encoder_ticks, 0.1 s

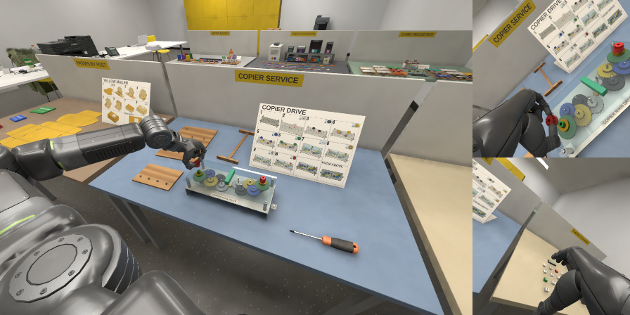R joints -32 64 47 131 58 -53 23, 405 -411 223, 42 2 -91, 91 5 42, 96, tips 15 -12 123, 21 106 124, 4 106 125, -13 107 122, -28 104 102. L joints 87 101 -91 118 70 -52 30, 377 476 146, 0 0 -100, -99 -11 0, 9, tips 17 -30 107, 18 -62 108, 7 -45 63, -10 -43 56, -22 -42 51. Torso joints 288. Base. Head 37 38. Camera 80 52 589, 60 47 -64, 60 -80 -3
1689,2772,2580,3542,2708,1449,2306,96,15,-12,123,21,106,124,4,106,125,-13,107,122,-28,104,102,3043,3198,1018,3392,2850,1460,2390,9,17,-30,107,18,-62,108,7,-45,63,-10,-43,56,-22,-42,51,288,0,0,2048,2468,2480

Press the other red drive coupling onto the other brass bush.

1689,2773,2580,3542,2708,1449,2306,96,15,-12,123,21,106,124,4,106,125,-13,107,122,-28,104,102,3042,3199,1016,3391,2850,1463,2389,0,17,-36,103,19,-55,105,7,-45,63,-11,-43,56,-21,-41,51,288,0,0,2048,2468,2480
